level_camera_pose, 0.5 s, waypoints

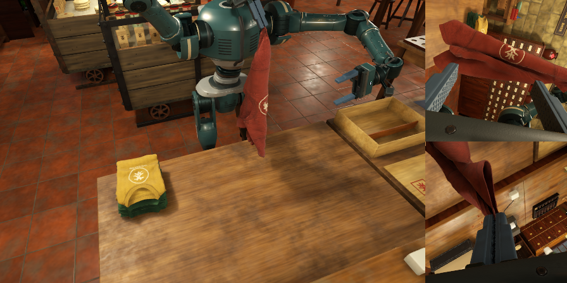R 136 278 789, 44 81 -37, 89 -35 29, 2. L 434 522 807, -92 26 -30, -25 -97 -7, 88. Base. Camera 1691, -1 68 73, 100 2 0
R534569447544581463589465529002 L609631452408526470475403493088 B500500500

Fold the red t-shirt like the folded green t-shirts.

R534571448544581463589465529000 L609633452408525469476403493088
